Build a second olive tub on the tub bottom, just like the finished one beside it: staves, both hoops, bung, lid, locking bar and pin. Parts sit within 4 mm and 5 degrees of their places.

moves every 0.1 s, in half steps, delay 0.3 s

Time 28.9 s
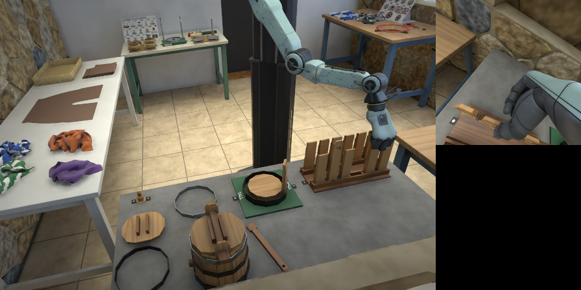C534 R656686509504595530518528406019t519506649i526542626m507546626r487548580e585617582

R498540508
R497528505
R497516505
hold
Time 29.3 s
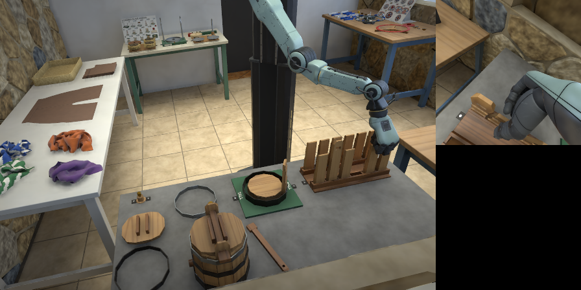C534 R658696512503595530524529407019t519506649i526542626m507546626r487548580e586616582

hold
hold
Rt499525500
Rt498525500
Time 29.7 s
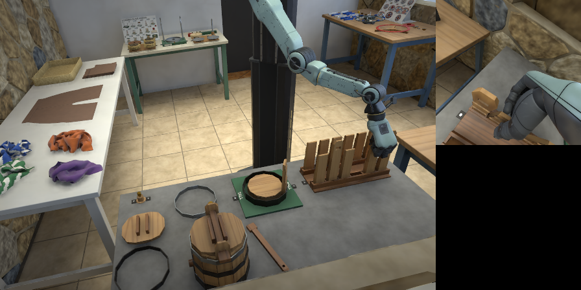C534 R658697512504595530524528407019t519506649i526542626m507546626r487548580e586617583

Rt500530497
Rt501532493i499498499
Rt499533492i499495497
Rt498533491i498493495m501498499
Rt497533490m501496497
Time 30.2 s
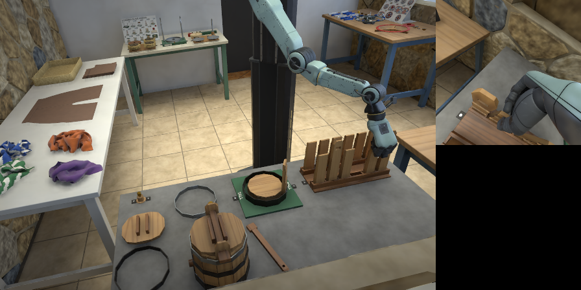C534 R658697512504595530524528407004t518522650i527544627m507546627r487548580e586617583

Rt496533490i499492494m501495496
Rt495534490i500492493m501493495
hold
hold
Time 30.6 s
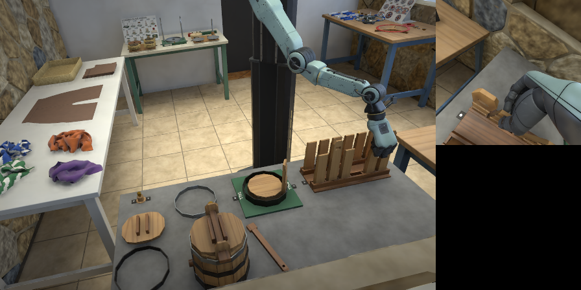C534 R658697512504595530523528407004t517524649i526546629m507548627r487548580e586617583

R500492500t502533491i499493495m500496498
R500478500t501533492m499495497
R498458498t500533491m499493495
R495446495500502500500i499493495
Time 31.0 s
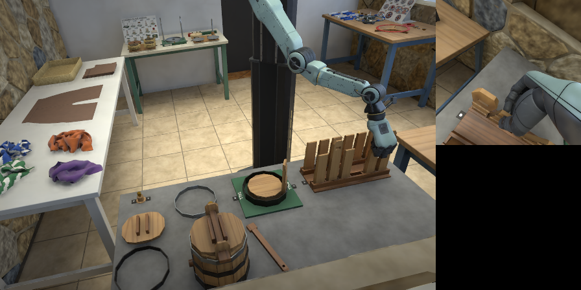C534 R658697512504595530523528407004t517524649i527546629m507548627r487548580e585617583

R481446486500512500500t499533491
R465458474500522500500i500492495m501493496
R445474460502536502500
R430486446502548502500
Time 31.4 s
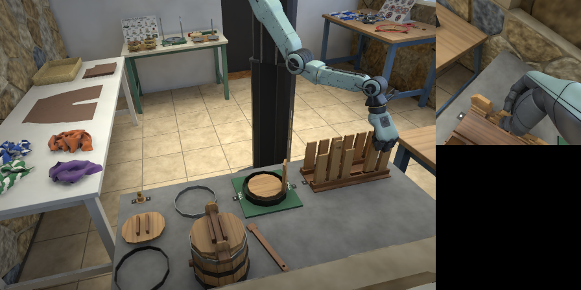C534 R656686511505596529520527406004t516524649i526546629m506548627r487548580e583619584

R420494442500554502500
R413498445498556502500
R411500447498556502500
R411500448498556502500
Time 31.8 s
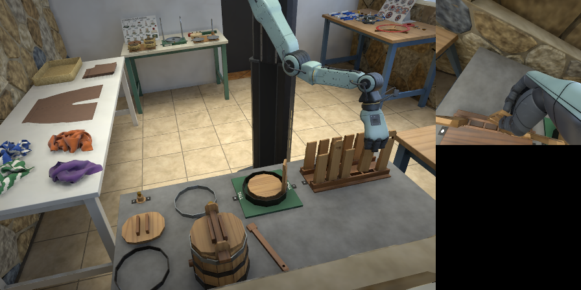C534 R639683498515596525481527406004t516524649i527546629m507548628r487548580e579620582

R410502452498558502500
R409502454498558500500
R409500458500558500500
R410498463500558502500
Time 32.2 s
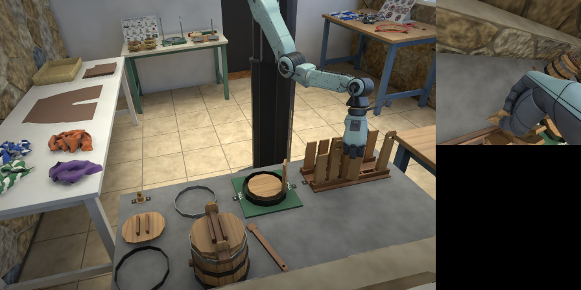C534 R619683487525596514442526423004t516524649i527546629m507548628r487548580e574620578

R410500469498558502500
R408500472500558500500
R407498476500556500500
R408498483500556500500
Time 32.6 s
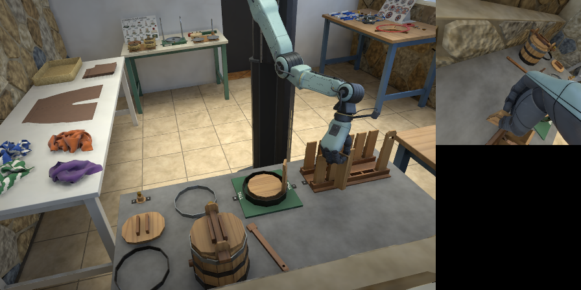C534 R601683479529596503417526451004t516524649i527546629m507548628r487548580e569618573

R408502491500556500500
R407500495500558500500
R407500503500558500500
R410500512502556500500
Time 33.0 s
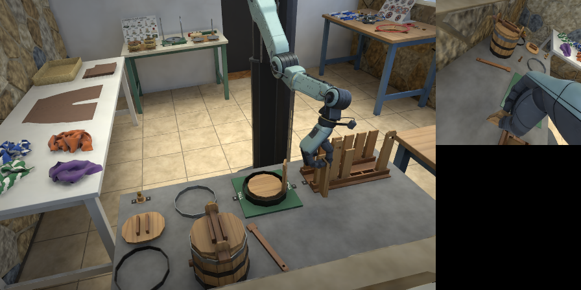C534 R580683474528595490404527492004t516524649i527546629m507548628r487548580e563616567

R411502524502556498500
R416504531502556498500
R426506540502554500500
R440506541502550500500
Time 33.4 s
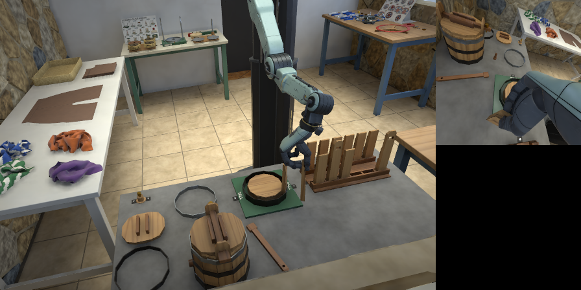C534 R560683476522595479410528534004t516524649i527546629m507548628r487548580e555616565

R459506530502536500500
R480502518500522500500
R492502511500512500500
R495500505502504500500
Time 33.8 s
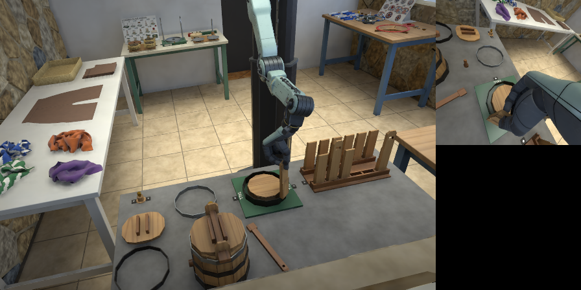C534 R546685484513595473429529564004t516524649i527546629m507548628r487548580e549619567

hold
hold
hold
hold
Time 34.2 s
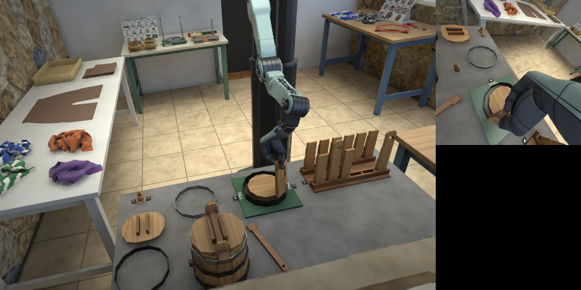C534 R544685485512595473433528568004t516524649i527546629m507548628r487548580e548620568

hold
R504500503500502502500
R507502508501504504500
R510506512501504504500
R512510513501506504500
R508514510
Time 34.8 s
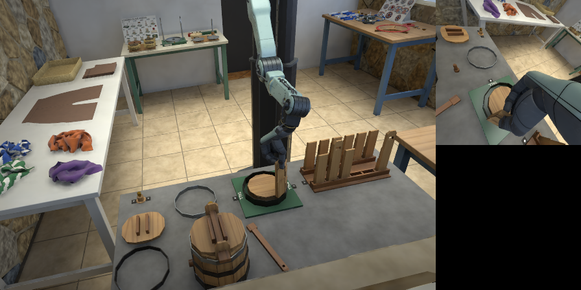C534 R545685486510596473433527569004t516524649i527546629m507548628r487548580e549619568

R505518505502502502500
R504524503
R502526500
R500528502
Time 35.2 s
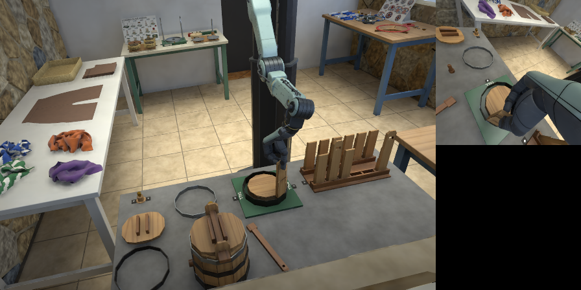C534 R546689488506596473435524572004t516524649i527546629m507548628r487548580e551620568

R500526502
R500518500
R500512500
hold
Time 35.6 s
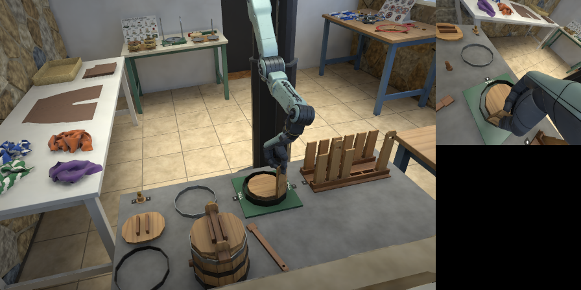C534 R547695488506596474435524572004t516524649i527546629m507548628r487548580e551619567

hold
Rt502502500i499495495m500497498
Rt506477500i498492492m500495497
Rt510478500m500493496
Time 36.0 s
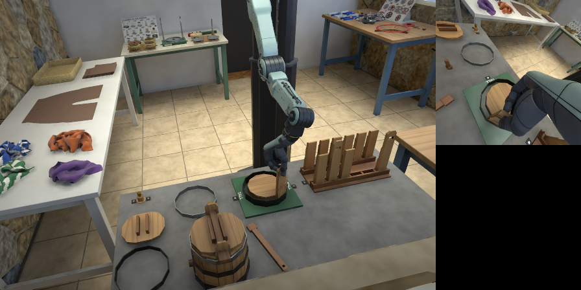C534 R547696488506596473435524572004t516524649i527546629m507548628r487548580e551618567

Rt510481499i498492492m500496497
Rt500493499i500494494m500501500
Rt493500499i501495496m500504502
R503498496500500500500t492504500i501498500
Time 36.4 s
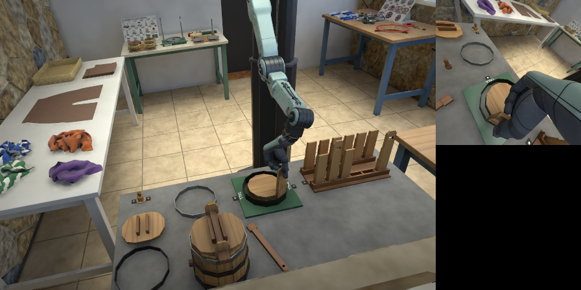C534 R546697489506596474435524572021t527501649i525540623m507542624r487548580e551619567

R503500496t495499499i501501503
R503500496i501505506
Ri500507507
Rt499500500i500508505
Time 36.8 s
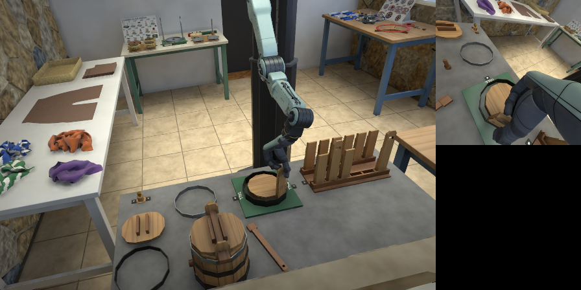C534 R546696489506596473435524572022t518501648i527539625m507546626r487548580e551619567

Rt500503500i500502500
Rt501507501i500497497
Rt502506501i499495496
hold
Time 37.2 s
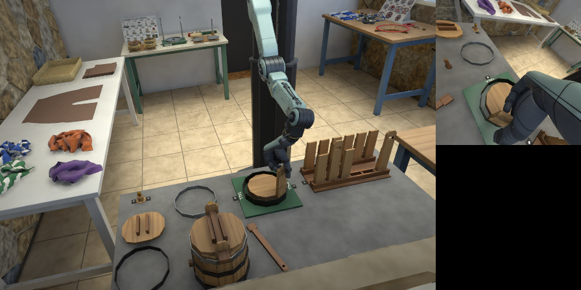C534 R547697488506596474435524572026t517501648i527547630m507546626r487548580e551618567

R500498500t501502500
Ri500499499
R500500502i501498498
Rt500499500i501498497
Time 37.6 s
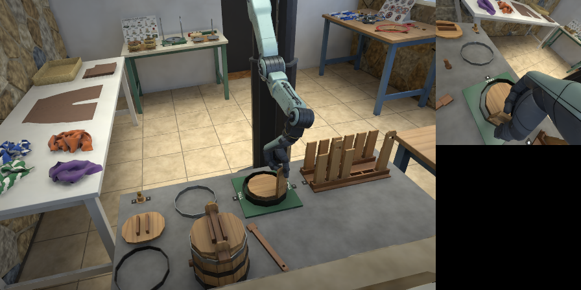C534 R547696488506596474435524572018t519507649i526542627m507546626r487548580e551618567

Ri501498497
R498498500i499500500
R495492503i499501502
R494480507i499502503
R494466507i500501501
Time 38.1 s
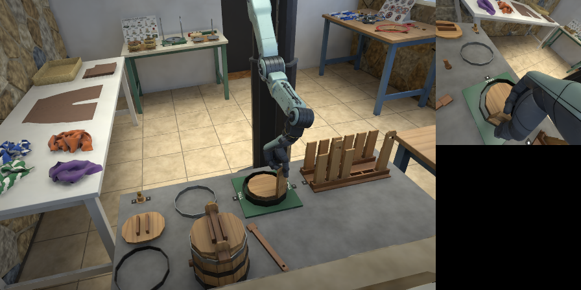C534 R547696489506596474435524572017t519507649i527541624m507546626r487548580e551619567

R502456500500494500500
R516458493502486500500
R534470485504476501500
R553482472504462503500
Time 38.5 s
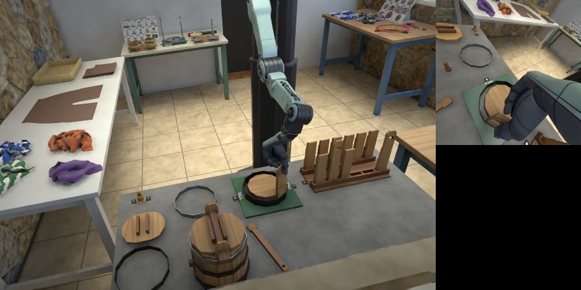C534 R546690490507596473434524571019t519506649i526542626m507546626r487548580e550621570

R568492467504452503500
R578496469505446503500
R581498476505444503500
R580496480504442503500
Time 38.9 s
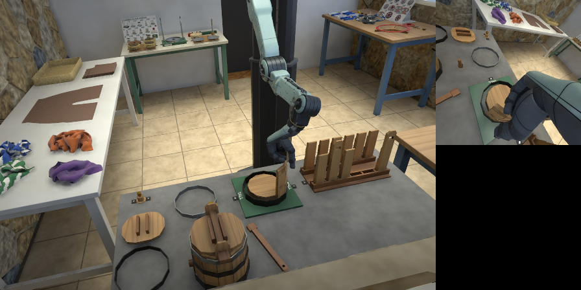C534 R557685484512597479416521550019t519506649i526542626m507546626r487548580e556618567

R581496484504442501500
R584494491504444501500
R584494499505444503500
R582492507505442503500
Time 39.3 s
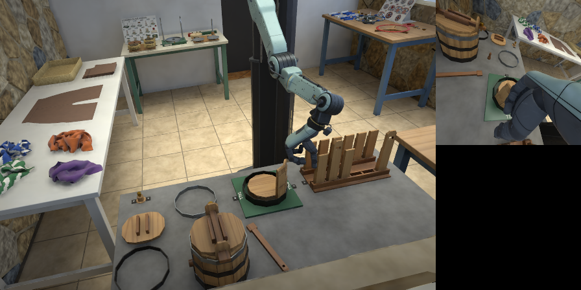C534 R573684480516598489403518515019t519506649i526542626m507546626r487548580e565614566

R583490513504442503500
R581490521504444503500
R582490529506444501500
R584488536508444502500
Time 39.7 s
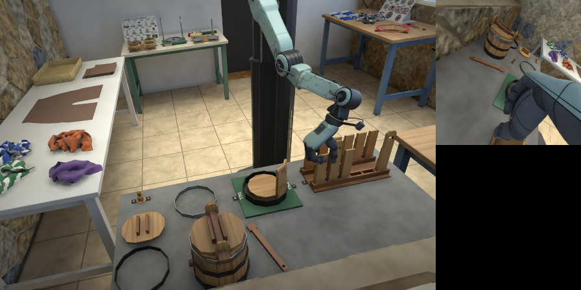C534 R594682482516599502407516467019t519506649i526542626m507546626r487548580e572615570

R585488544507444504500
R585490555508444502500
R582490564508444502500
R581490572508444502500
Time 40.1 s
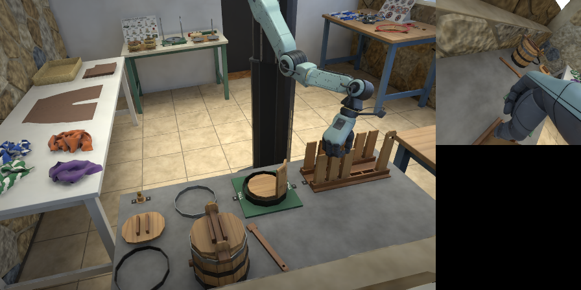C534 R611680489510599512426516435019t519506649i526542626m507546626r487548580e577618577

R580494578508446502500
R576500584508446502500
R574506587510448500500
R569512588510450500500
